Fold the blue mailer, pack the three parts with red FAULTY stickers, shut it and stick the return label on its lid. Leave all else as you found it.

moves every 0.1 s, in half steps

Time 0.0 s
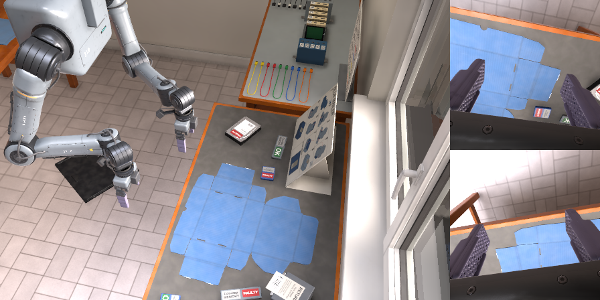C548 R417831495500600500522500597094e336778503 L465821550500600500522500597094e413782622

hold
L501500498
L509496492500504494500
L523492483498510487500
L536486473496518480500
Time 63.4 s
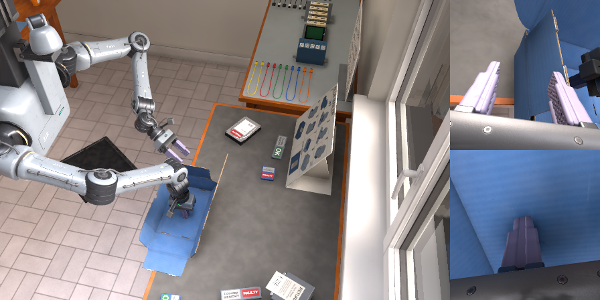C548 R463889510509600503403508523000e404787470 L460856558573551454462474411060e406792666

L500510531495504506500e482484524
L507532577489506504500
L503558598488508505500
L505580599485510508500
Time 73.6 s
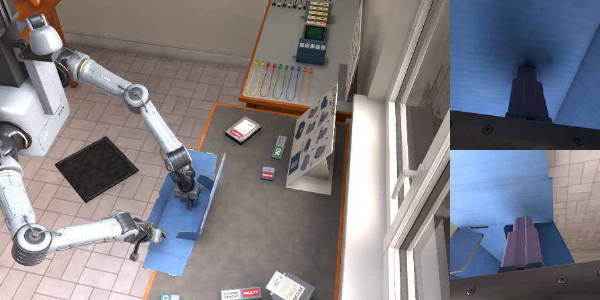C548 R440881482523588542404512527000e365786418 L467889521505600494597493476000e419790576

R534478540512496513500
R526488543501496511500
R515494547492498509500
R501504548488500508500
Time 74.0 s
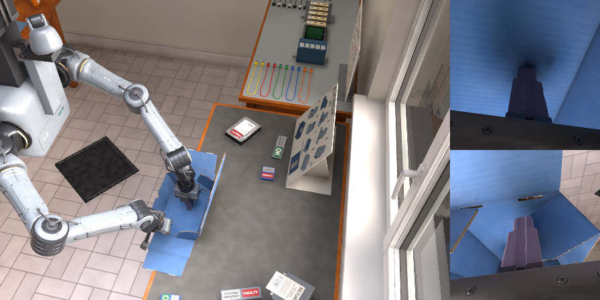C548 R445878492515589542403504525000e376786425 L467889521505600494597493476000e419790576

R488514545488500508500
R476522543487498510500
R479518527
R502496486503500497500
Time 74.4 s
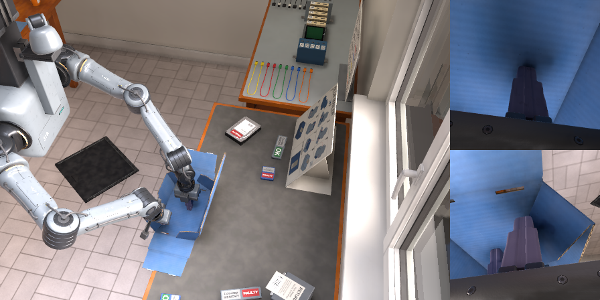C548 R442881499510593536403501524000e382787431 L467889521505600494597493476000e419790576

R516482445512502489500
R497488421516502485500
R476502427513502485500e423496442
R478504458
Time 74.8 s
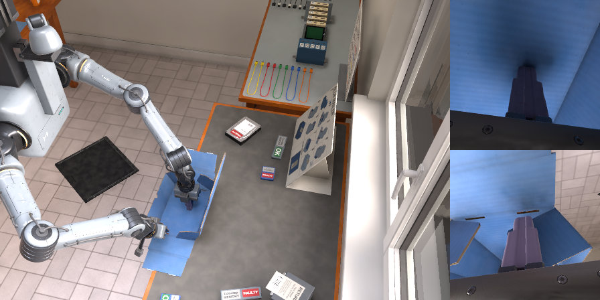C548 R441880484520587544404509526000e370786421 L467889521506600494597493476000e419790577

hold
hold
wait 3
R497502500
hold
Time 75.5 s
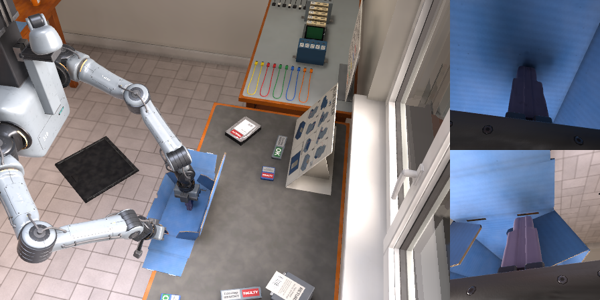C548 R441880484520587544404509526000e368786419 L467889521505600494597493476000e419790576

hold
R491458471
R483418443498500499540
R479418435491496495540
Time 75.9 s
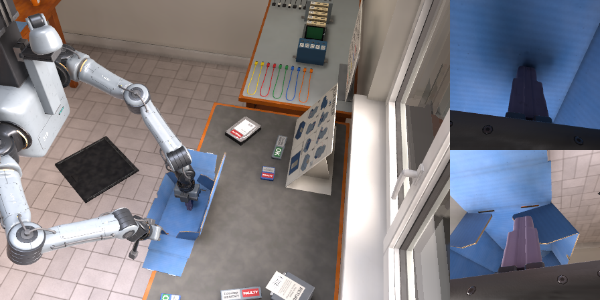C548 R439869476521588543404510526000e363781416 L467889521505600494597493476000e419790576

R475442447484488491540
R469470460471478485540
R465496467462472480540
R464510472456468478540
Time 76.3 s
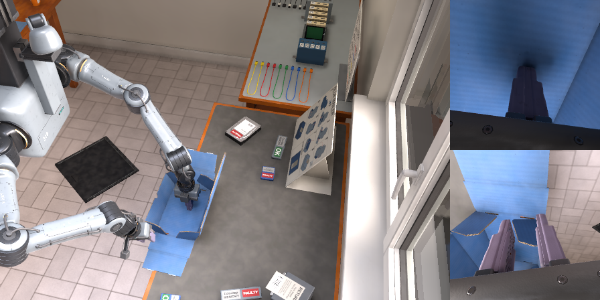C548 R432864468527593526404527505036e355776411 L467889521505600494597493476000e419790576

R463514473453468475531
R464514474453468475500
R464514474453468475500e480496493
R467514474453466475500
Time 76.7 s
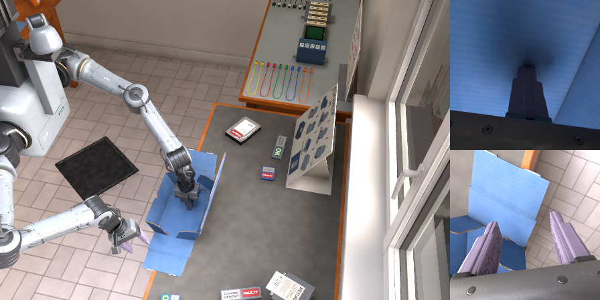C548 R424867462542591501414540469060e350775410 L467889521505600494597493476000e419790576

R470516474453466475500
R473524477454468476500
R479526479457470476500
R486524483462476480500
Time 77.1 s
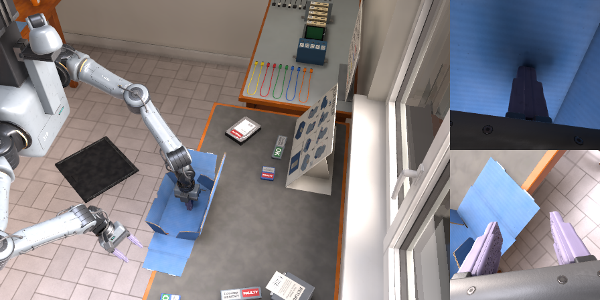C548 R419872458558579484432537437060e343779408 L467889521505600494597493476000e419790576

R489522485471482485500
R494520489476482488500e469526497
R495520488478482486500e479530500
R498524487478484486500e498538506
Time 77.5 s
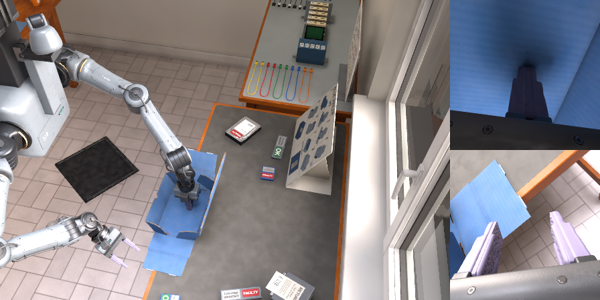C548 R418876455568570478444530422060e337784407 L467889521505600494597493476000e419790576

R499526486476484485500e512544510
R499528489475482486500e518552516
R500530487472480484500e518558518
R502542486466474478500e513576527
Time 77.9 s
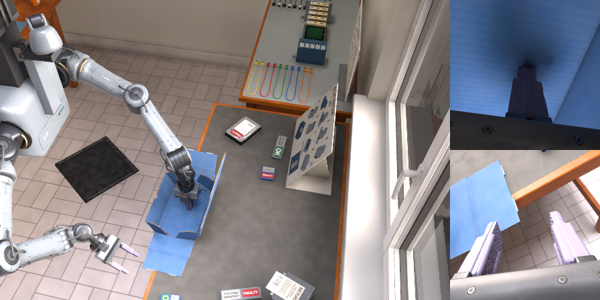C548 R418883452578557476459518411060e340795410 L467889521505600494597493476000e419790576

R500554484460470476500e503588534
R500558487463476479500e500580534
R506556490473484485500e500564531
R518546492487490491500e499544523
